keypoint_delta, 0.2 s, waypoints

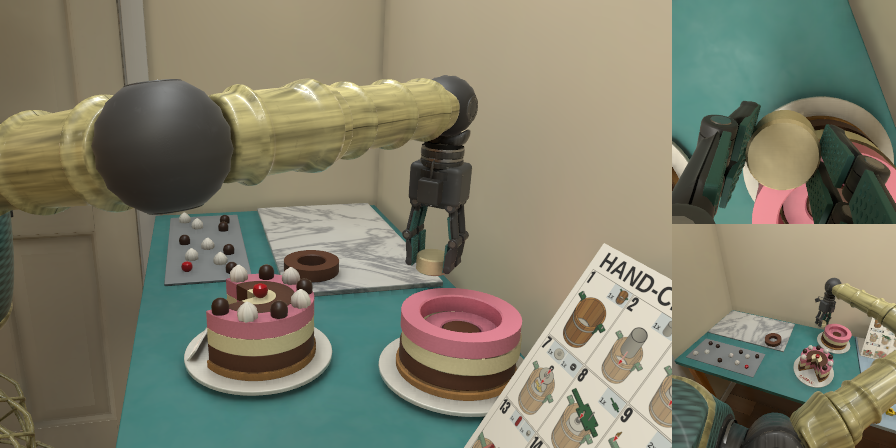R 160 344 887, -1 100 1, 86 1 -51, 48. Camera 481, 1 32 95, 100 -2 0

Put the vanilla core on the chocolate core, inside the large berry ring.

R520480411504500496496500501
